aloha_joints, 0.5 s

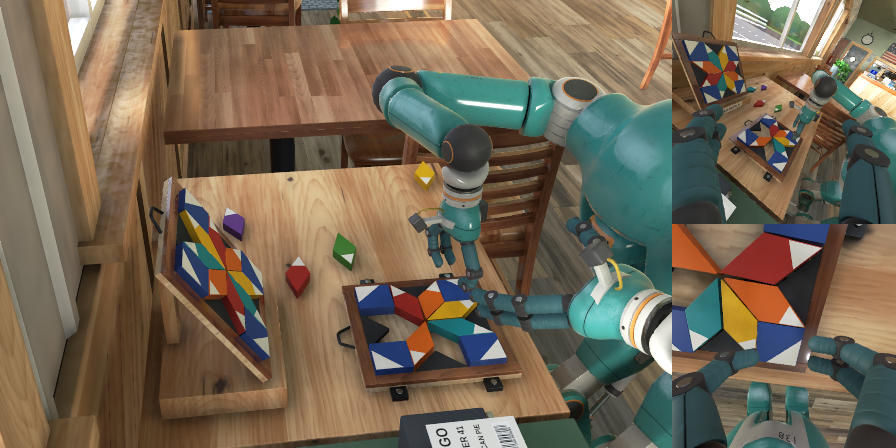R joints 119 52 -66 117 -81 95 2, 417 -47 51, 0 1 -100, 2 -100 -1, 48, tips 0 -33 130, 12 31 131, -12 31 131. L joints 68 60 27 99 121 -91 84, 490 252 297, 20 -96 -21, -90 -26 35, 126, tips 0 75 145, 12 -74 147, -12 -74 147. Torso joints 317. Base. Camera 925 829 801, -27 -79 -55, -95 32 1
[1.179, 1.054, 0.471, 1.731, 2.120, -1.584, 1.464, 1.00, 0.000, 0.075, 0.145, 0.012, -0.074, 0.147, -0.012, -0.074, 0.147, 2.076, 0.909, -1.159, 2.050, -1.416, 1.667, 0.033, 0.38, 0.000, -0.033, 0.130, 0.012, 0.031, 0.131, -0.012, 0.031, 0.131, 0.317, 0.000, 0.000, 0.000]

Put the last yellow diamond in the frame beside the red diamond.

[1.182, 1.057, 0.470, 1.731, 2.121, -1.584, 1.467, 1.00, 0.000, 0.075, 0.145, 0.012, -0.074, 0.147, -0.012, -0.074, 0.147, 1.909, 1.409, -1.019, 2.389, -1.316, 1.632, -0.724, 0.38, 0.000, -0.033, 0.130, 0.012, 0.032, 0.131, -0.012, 0.032, 0.131, 0.316, 0.000, 0.000, 0.000]
